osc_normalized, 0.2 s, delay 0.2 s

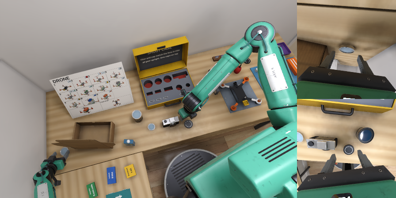R 400 -60 110, 0 0 -100, 0 -100 0, 67. L 599 686 39, 64 -27 -72, 39 92 0, 69. Base. Camera 189 226 1097, 39 -14 -91, -49 -87 -8

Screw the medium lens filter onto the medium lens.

[0.000, 0.000, 0.000, 0.000, 0.000, 0.000, -0.21, 0.016, -0.014, -0.045, 0.000, 0.000, 0.000, -0.25, 0.000, 0.000, 0.000]
